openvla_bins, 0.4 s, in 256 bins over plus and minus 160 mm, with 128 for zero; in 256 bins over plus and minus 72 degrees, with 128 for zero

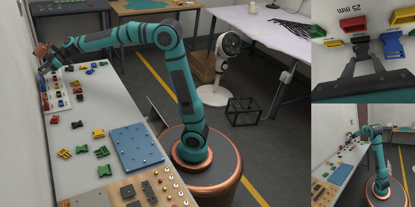R -627 -177 1366, -80 59 8, 40 64 -65, 46. Base. Camera 1632, 4 -80 -60

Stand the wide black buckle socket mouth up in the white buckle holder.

127 133 131 128 128 128 84 128 128 128
